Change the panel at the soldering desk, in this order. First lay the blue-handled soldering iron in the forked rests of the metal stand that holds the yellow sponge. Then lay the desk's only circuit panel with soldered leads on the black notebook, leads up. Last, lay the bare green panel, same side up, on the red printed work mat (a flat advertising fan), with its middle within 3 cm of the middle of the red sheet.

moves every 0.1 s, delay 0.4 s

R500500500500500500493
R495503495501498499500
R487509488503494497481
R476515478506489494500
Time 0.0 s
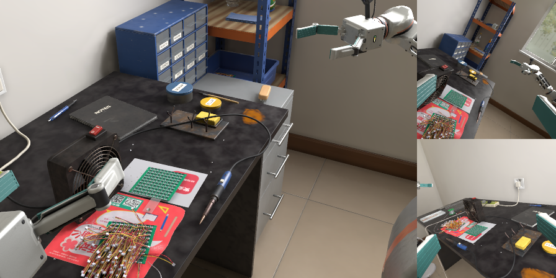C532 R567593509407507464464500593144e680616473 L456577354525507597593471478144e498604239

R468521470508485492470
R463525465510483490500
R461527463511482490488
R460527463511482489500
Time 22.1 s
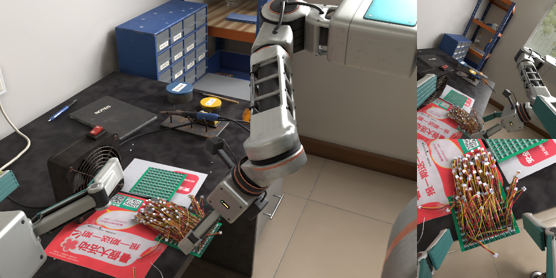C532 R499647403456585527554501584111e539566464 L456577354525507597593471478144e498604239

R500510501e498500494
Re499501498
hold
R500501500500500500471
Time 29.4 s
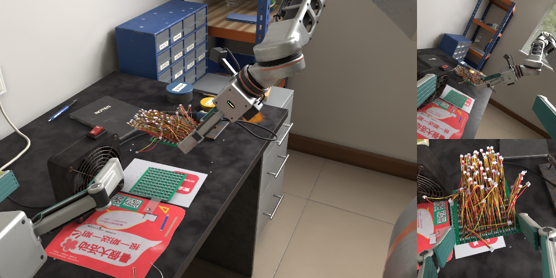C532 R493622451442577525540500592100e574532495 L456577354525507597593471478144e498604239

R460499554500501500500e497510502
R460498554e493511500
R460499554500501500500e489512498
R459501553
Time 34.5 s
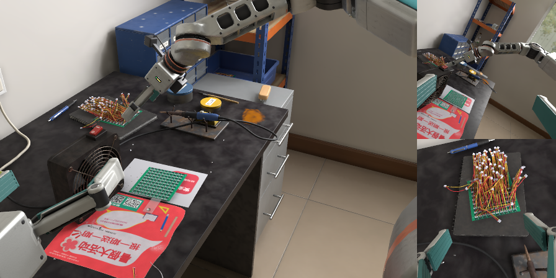C532 R457635503444578526541500591114e570554499 L456577354525507597593471478144e498604239

R528500437500498500500e493490493
R527501437500498500500e488492490
R526501439500498501500e485492487
R525503440500498501500e482494485
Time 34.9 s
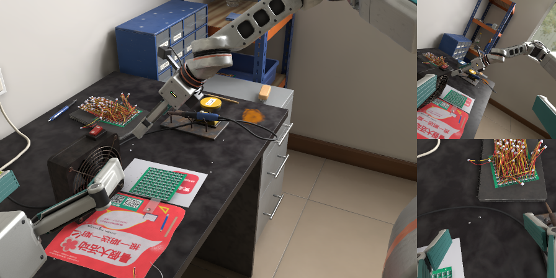C532 R466634482442578525539499592114e573549500 L456577354525507596593471478144e498604239

R522511444e477500482
R517521450500498500500e473508480
R510527461
R505526474
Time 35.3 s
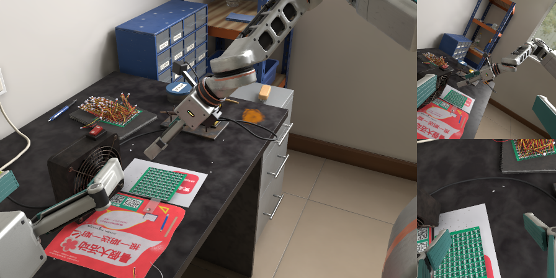C532 R476635460441577524537500593114e569546497 L456577354525507597593471478144e498604239

R502518486
hold
hold
hold
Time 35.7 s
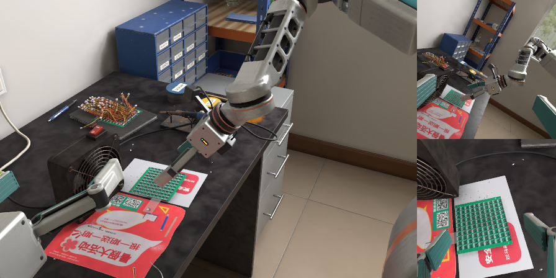C532 R481641444440577523535500594114e561548490 L456577354525507596593471478144e498604239

hold
R500504500
R500509500
R500513500499501500500
R499513501
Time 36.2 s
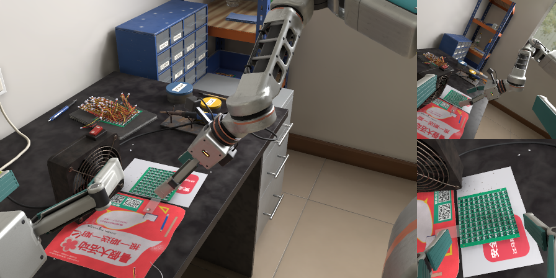C532 R482645441440577523535500594114e558551488 L456577354525507597593471478144e498604239

hold
R500504500
hold
R500500500500500500471
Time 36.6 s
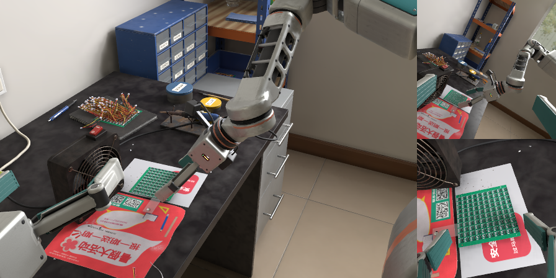C532 R482648441440577523536500593114e557553488 L456577354525507597593471478144e498604239

R500500500
hold
hold
hold
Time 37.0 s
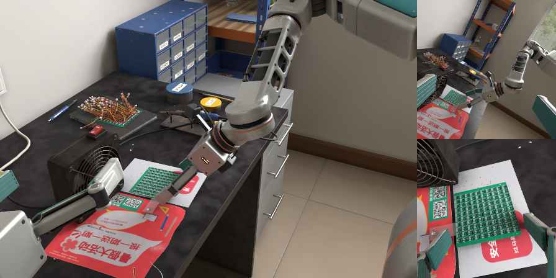C532 R482649441440577523536501593114e557554488 L456577354525507597593471478144e498604239

hold
R504491492
R506482482500499500500e495484491
R502478465500498500500e485482479
R494481452501497500500e475486467
R484489442501496500500e468496458
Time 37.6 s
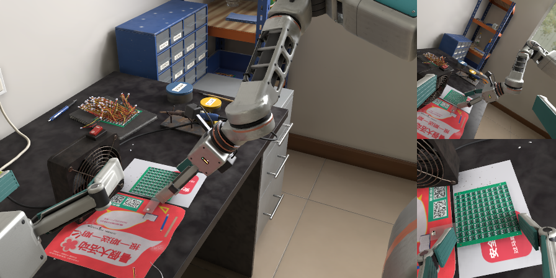C532 R482649441440577523536500593100e557554488 L456577354525507597593471478144e498604239

R478495439500496501500e467502454
R475500438500495501500
R475504441500495501500
R475510451
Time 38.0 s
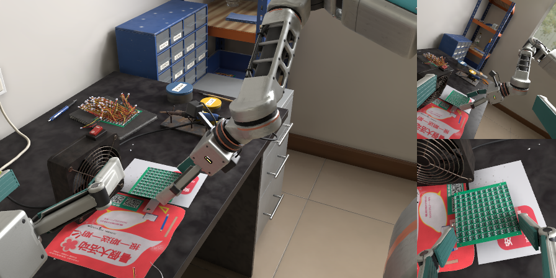C532 R482643431440577522534500594100e553550483 L456577354525507597593471478144e498604239

R478517464
R484518479499499501500
R491517490
hold
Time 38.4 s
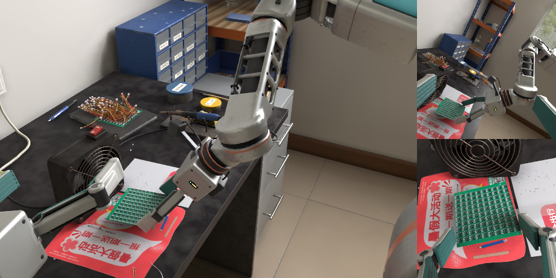C532 R474642410438576519530500596100e542551466 L456577354525507596593471478144e498604239

R499505500
hold
hold
hold
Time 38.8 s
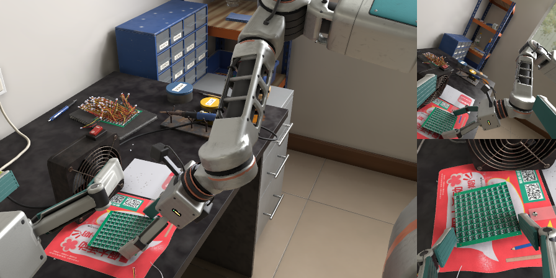C532 R468648401438576518528500596100e537558457 L456577354525507597593471478144e498604239

hold
hold
R500500501500500500518
hold
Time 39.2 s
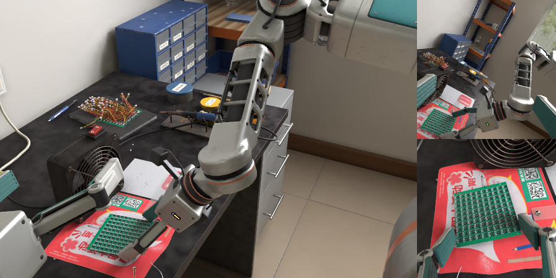C532 R468649401437576518528500596100e537559457 L456577354525507597593471478144e498604239

hold
R500500500
R500498499
R503488499
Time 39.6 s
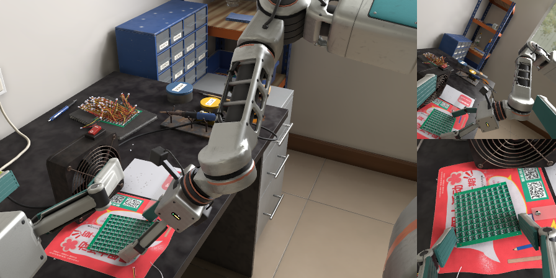C532 R468649401437576518528500596101e537559457 L456577354525507597593471478144e498604239

R506476500
R514461505e509467510
R521453510
R528450516
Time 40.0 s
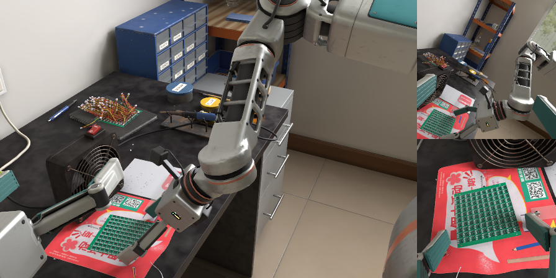C532 R468649401438576518528500596118e537559457 L456577354525507597593471478144e498604239

R531454519
R527462519
R521471516
R513483509
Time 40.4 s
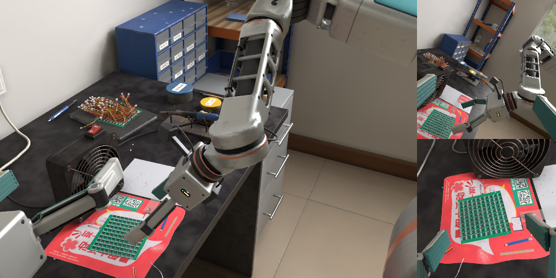C532 R473636403437576518528500596118e539549460 L456577354525507597593471478144e498604239

hold
hold
hold
hold
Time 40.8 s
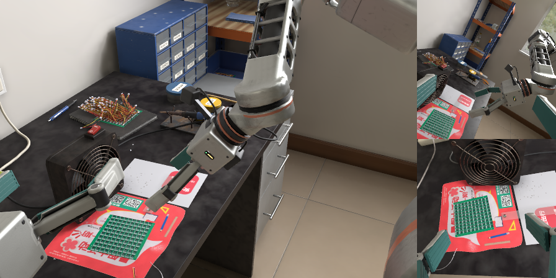C532 R482623409437576517527501596118e547538469 L456577354525507597593471478144e498604239

hold
hold
hold
hold
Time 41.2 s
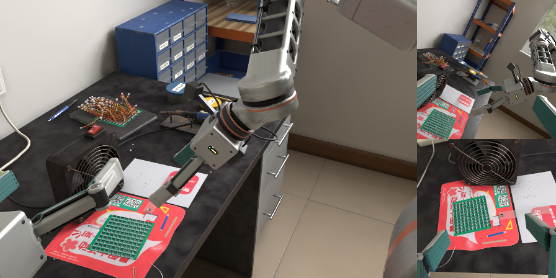C532 R483622409437576518528500596118e548537470 L456577354525507597593471478144e498604239

hold
hold
hold
hold
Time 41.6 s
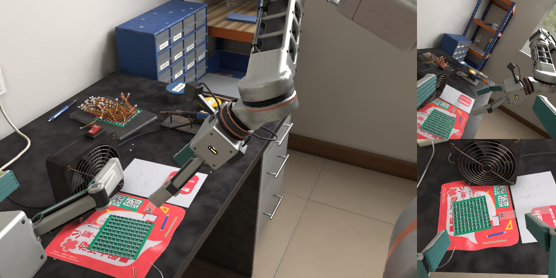C532 R483622409437576518528500596118e548537470 L456577354525507597593471478144e498604239

done
